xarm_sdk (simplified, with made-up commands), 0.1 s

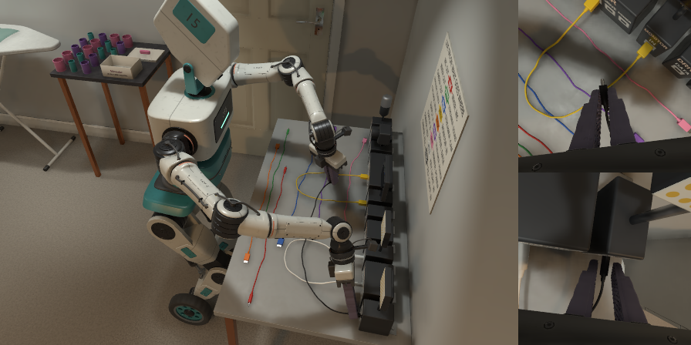R 643 -457 49, 30 -41 -86, 0 -90 43, 20. L 533 -12 138, 19 22 -96, 77 -64 1, 11. Base. Camera 535 -1110 1159, -18 72 -68, 98 22 -2
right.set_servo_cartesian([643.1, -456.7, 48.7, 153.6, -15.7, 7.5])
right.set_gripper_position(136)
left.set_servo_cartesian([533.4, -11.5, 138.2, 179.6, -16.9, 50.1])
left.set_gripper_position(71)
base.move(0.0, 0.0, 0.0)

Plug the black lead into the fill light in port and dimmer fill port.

right.set_servo_cartesian([642.8, -455.8, 49.7, 153.6, -15.6, 7.4])
right.set_gripper_position(169)
left.set_servo_cartesian([533.5, -11.4, 138.0, 179.6, -16.7, 50.0])
left.set_gripper_position(0)
base.move(0.2, 0.0, 0.0)
